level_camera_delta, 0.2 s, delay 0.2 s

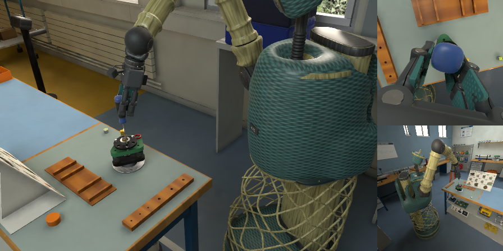R -231 547 1006, -29 95 -11, -36 0 93, 30. Base. Camera 805, -2 53 85, 100 3 0

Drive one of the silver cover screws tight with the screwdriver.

R500502489500593498470 B500500500
